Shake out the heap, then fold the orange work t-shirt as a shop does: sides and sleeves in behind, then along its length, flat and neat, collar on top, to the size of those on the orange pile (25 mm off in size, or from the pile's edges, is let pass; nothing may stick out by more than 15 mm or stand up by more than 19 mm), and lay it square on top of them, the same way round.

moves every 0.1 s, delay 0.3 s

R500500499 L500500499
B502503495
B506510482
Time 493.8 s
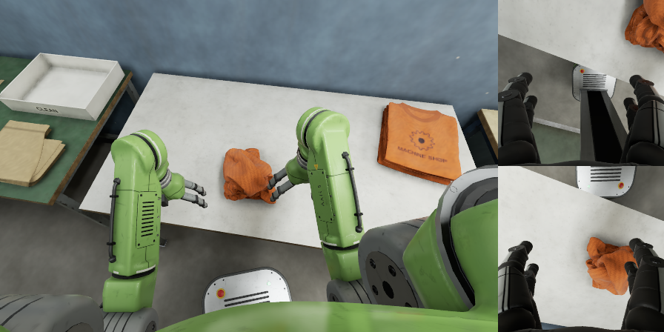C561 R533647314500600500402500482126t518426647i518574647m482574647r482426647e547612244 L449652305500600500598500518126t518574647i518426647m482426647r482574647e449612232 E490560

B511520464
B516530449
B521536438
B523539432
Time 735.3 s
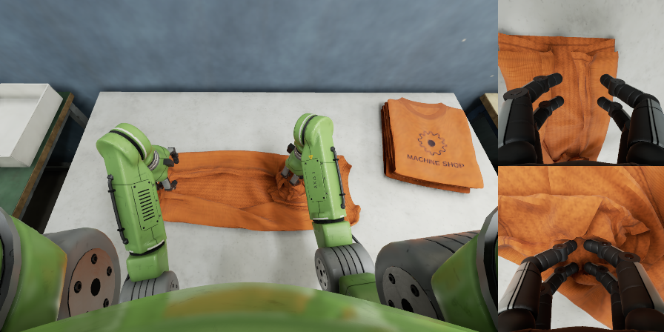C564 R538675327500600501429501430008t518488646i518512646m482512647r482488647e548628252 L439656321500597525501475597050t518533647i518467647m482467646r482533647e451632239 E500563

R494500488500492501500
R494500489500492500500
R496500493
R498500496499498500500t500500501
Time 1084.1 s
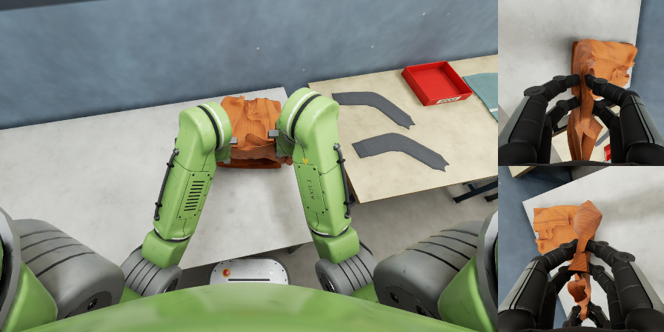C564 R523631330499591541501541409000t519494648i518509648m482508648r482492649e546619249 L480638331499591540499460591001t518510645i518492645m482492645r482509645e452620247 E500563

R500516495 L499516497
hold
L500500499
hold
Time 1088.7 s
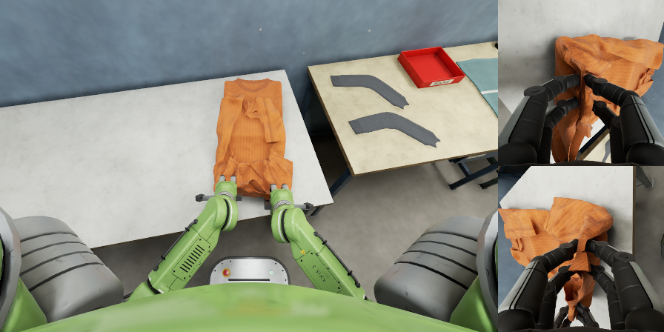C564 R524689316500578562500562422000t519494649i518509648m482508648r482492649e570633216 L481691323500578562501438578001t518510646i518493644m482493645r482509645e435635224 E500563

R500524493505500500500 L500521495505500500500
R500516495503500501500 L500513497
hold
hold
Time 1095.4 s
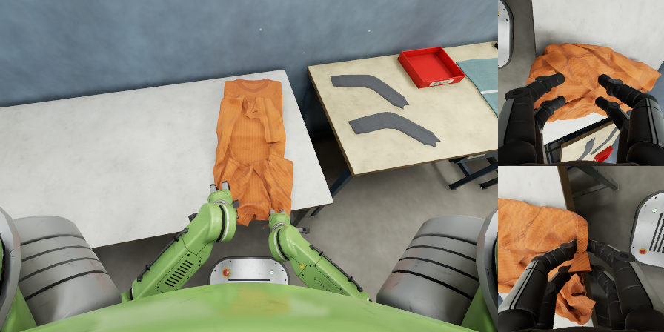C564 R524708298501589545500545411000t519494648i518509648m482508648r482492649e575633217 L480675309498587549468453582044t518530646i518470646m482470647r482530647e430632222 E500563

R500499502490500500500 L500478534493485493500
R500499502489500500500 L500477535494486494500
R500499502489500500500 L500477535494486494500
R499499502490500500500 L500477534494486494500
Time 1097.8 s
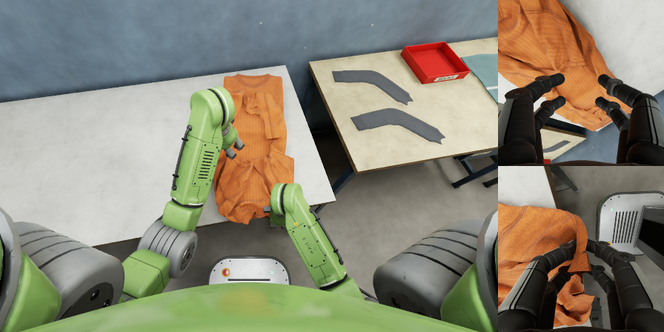C564 R524699299500600508500508400000t519494648i518509648m482509649r482492648e558637225 L480653344500596526423483561044t518530646i518470646m482470647r482530647e457627263 E500563

Re499512502 L500513499e500513501
Re499511501 L500512499e501513501
Re499510501 L500511499e500512501
R500500499e499509501 L500510499e500510500
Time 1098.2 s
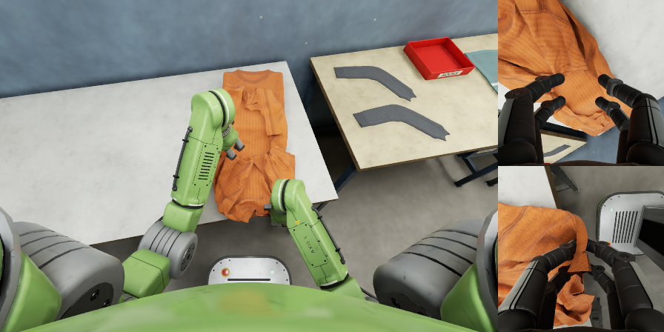C564 R524693299500600508500508400000t519494648i518509648m482509649r482492648e558637225 L480654344500597526423483561044t518530646i518470646m482470647r482530647e457628263 E500563

Re499508501 L500508499e500509500
R500500499e499507501 L499508499e500508500
Re499506501 L499506499e500507500
Re499505501 L500506498e500506500
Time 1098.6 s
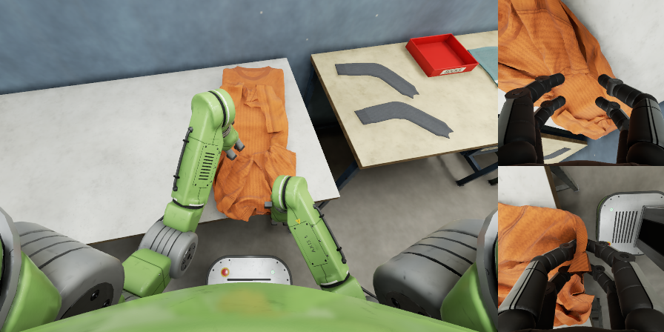C564 R524688299500600508500508400000t519494648i518509648m482509649r482492648e558637226 L480654344500596526423483561044t518530646i518470646m482470647r482530647e457628263 E500563

R500501499e499505501 L500504499e501505501
Re499504501 Le501504501
Re499503501 Le501502502
Re500502501 Le501501501
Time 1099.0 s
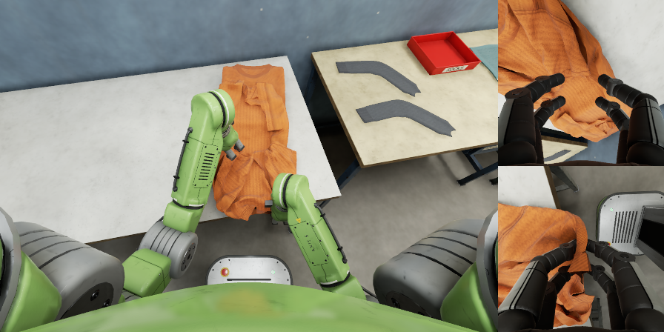C564 R524686299500600508500508400000t519494648i518509648m482509649r482492648e557636226 L480655344500596526423483561044t518530646i518470646m482470647r482530647e457628263 E500563

Re500502501 Le501501501
R500499499
hold
R500499498
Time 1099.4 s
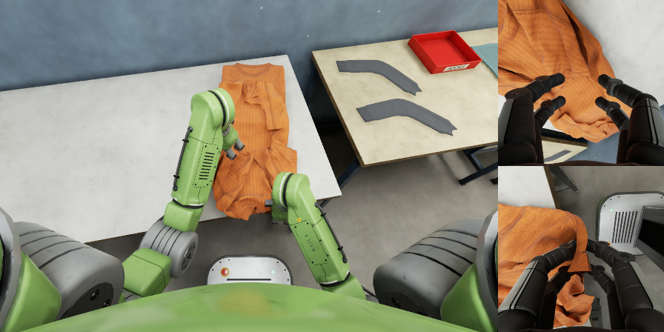C564 R524685299500600508500508400000t519494648i518509648m482509649r482492648e557636226 L480654344500596526423483561044t518530646i518470646m482470647r482530647e457628263 E500563

R500500497 B502500500
R500500495 B503500500
R500500495 B505500500
R500500494 B506500500
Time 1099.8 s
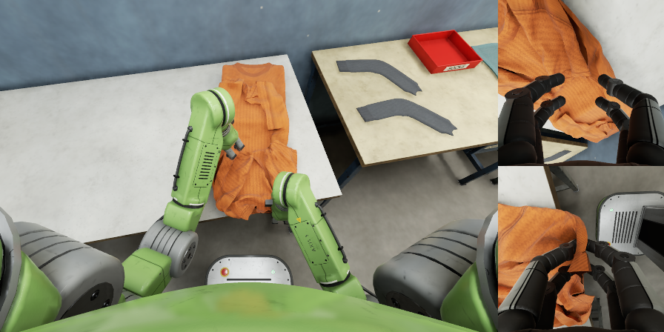C564 R524684299500600508500508400000t519494648i518509648m482509649r482492648e557636226 L480654344500596526423483561044t518530646i518470646m482470647r482530647e457628263 E500563

R500500492 B507500500
R500500491 B508500500
R499500490 B509500500
R499500489 B510500500
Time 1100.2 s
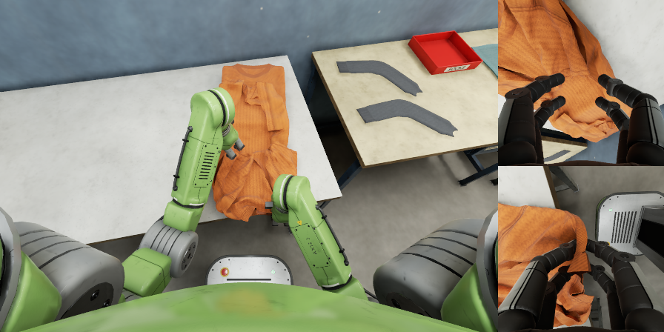C564 R524684297500600508500508400000t519494648i518509648m482509649r482492648e558636225 L480654344500596526423483561044t518530646i518470646m482470647r482530647e457628263 E500563

R500500488 B511500500
R500500487 B512500500
R500500486 B513500500
R500500486 B514500500
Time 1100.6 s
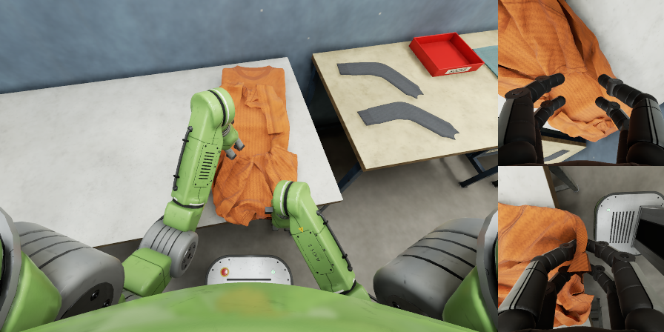C564 R524684293500600508500508400000t519494648i518509648m482509649r482492648e561635222 L480654344500596526423483561044t518530646i518470646m482470647r482530647e457628263 E500563

R499500485 B515500500
R500500484 B515500500
R500500483 B516500500
R500500483 B516500500
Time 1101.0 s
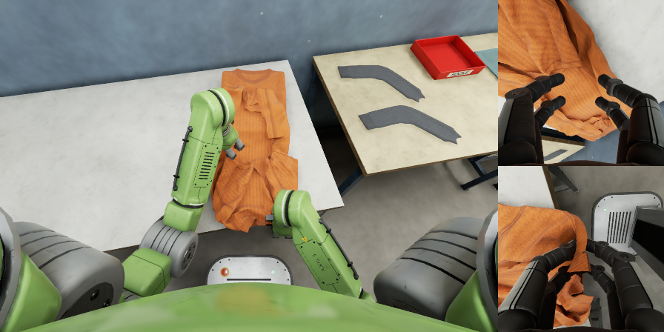C564 R524684288500600508500508400000t519494648i518509648m482509649r482492648e565634219 L480654344500596526423483561044t518530646i518470646m482470647r482530647e457628263 E500563

R500500482 B517500500
R499500482 B517500500
R499499482 B518500500
R499499482 B518500500
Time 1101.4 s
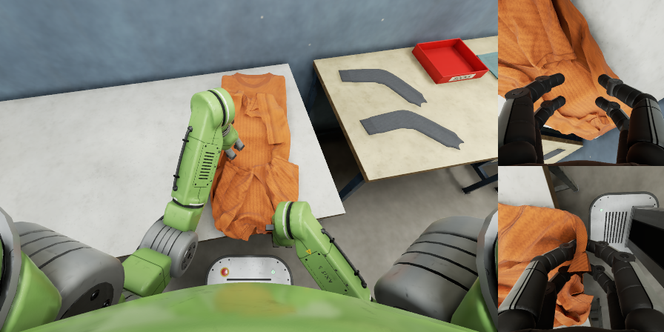C564 R524684281500600508500508400000t519494648i518509648m482509649r482492648e570632216 L480654344500596526423483561044t518530646i518470646m482470647r482530647e457628263 E500563

R500500481 B518500500
R500500481 B517500500
R500500481 B517500500
R500500481 B518499500
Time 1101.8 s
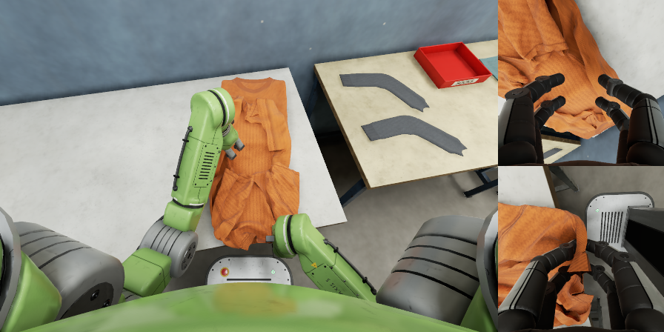C564 R524684274501600508500508400000t519494648i518509648m482509649r482492648e578629215 L480654344500596526423483561044t518530646i518470646m482470647r482530647e457628263 E500563

R499500482 B518499500
R500500482 B517500500
R500500483 B517500500
R499500483 B517500500
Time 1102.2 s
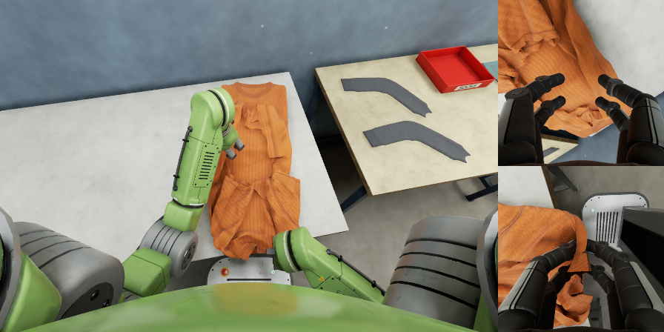C564 R524684267500600508500509400000t519494648i518509648m482509649r482492648e587627218 L480654344500596526423483561044t518530646i518470646m482470647r482530647e457628263 E500563

R499500483 B516500500
R499500483 B515500500
R499499484 B514500500
R500499485 B514500500
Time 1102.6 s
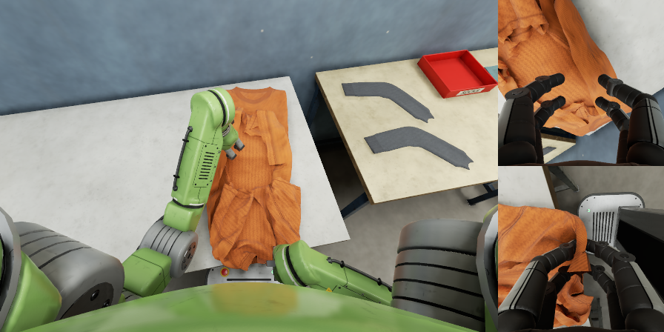C564 R524684259500600509500509400000t519494648i518509648m482509649r482492648e594625225 L480654344500596526423483561044t518530646i518470646m482470647r482530647e457628263 E500563

R500500486 B513500500
R499500486 B512500500
R499500487 B511500500
R499500488 B511500500
